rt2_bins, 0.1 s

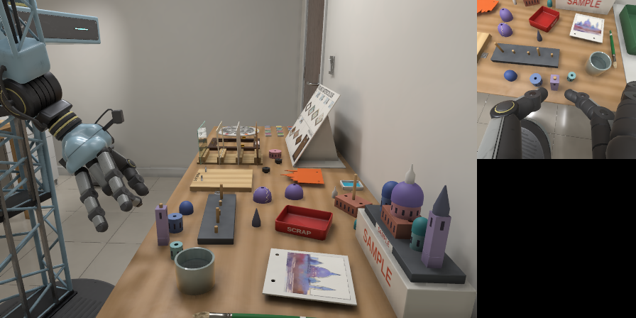R 513 -165 125, 62 20 -76, 31 -95 0, 31, tips 0 -29 176, 30 124 158, 0 26 178, -30 124 157. Base. Camera 912 -757 410, -27 92 -30, 96 28 -1

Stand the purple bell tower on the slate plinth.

0 129 130 125 128 128 128 202 128 128 128 128 128 128 128 128 128 128 128 128 128 128 128
